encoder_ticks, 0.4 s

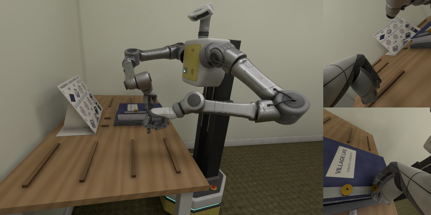R joints 84 13 -95 84 -74 98 35, 398 30 845, 1 0 -100, -63 -78 0, 15, tips 16 35 134, 26 67 135, 6 65 134, -11 46 60. L joints -21 62 -10 135 22 -32 32, 469 365 863, 35 -13 -93, -87 32 -38, 0, tips 22 -47 87, 19 -52 134, 6 -47 80, -11 -43 72. Torso joints 708. Base. Camera 619 976 1180, -29 -90 -31, -95 29 6
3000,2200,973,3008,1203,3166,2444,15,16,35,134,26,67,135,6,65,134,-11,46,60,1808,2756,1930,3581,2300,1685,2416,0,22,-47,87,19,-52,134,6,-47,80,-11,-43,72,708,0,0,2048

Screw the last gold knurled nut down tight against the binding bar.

2907,2323,1037,3038,1310,2973,2853,0,18,61,124,24,55,130,6,57,130,-11,46,60,1806,2756,1931,3581,2300,1686,2416,0,22,-48,86,19,-52,134,6,-46,81,-11,-43,71,708,0,0,2048
